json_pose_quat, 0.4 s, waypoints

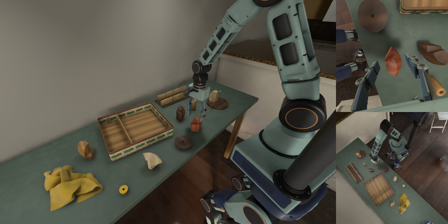R 416 97 118, 0 0 -100, 95 31 0, 72. Base. Camera -120 544 643, 72 -36 -60, -46 -89 -1
{"arm": {"position": [0.416, 0.097, 0.118], "rotation": [0.001, 0.586, 0.810, 0.000], "gripper": 0.072}, "base": [0.000, 0.000, 0.000]}

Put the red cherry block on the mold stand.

{"arm": {"position": [0.415, 0.096, 0.061], "rotation": [0.001, 0.590, 0.807, -0.001]}}
